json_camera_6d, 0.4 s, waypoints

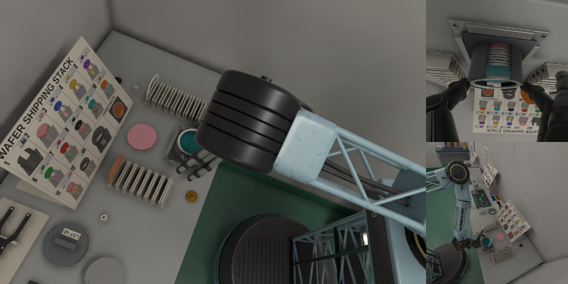R -60 1 1038, -81 7 58, -26 85 -46, 98, tips 0 -64 176, 30 114 165, 0 57 178, -30 119 162. Camera 1008, 19 -43 -88
{"arm": {"position": [-0.060, 0.001, 1.038], "rotation": [0.527, 0.524, 0.669, -0.261, 0.849, -0.459], "gripper": 0.098, "thumb": [0.000, -0.064, 0.176], "index": [0.030, 0.114, 0.165], "middle": [0.000, 0.057, 0.178], "ring": [-0.030, 0.119, 0.162]}}

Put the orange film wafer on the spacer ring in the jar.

{"arm": {"position": [-0.067, -0.028, 0.956], "rotation": [0.369, 0.831, 0.417, -0.464, 0.553, -0.692], "gripper": 0.113, "thumb": [0.000, -0.070, 0.176], "index": [0.030, 0.123, 0.159], "middle": [0.000, 0.067, 0.178], "ring": [-0.030, 0.124, 0.158]}}
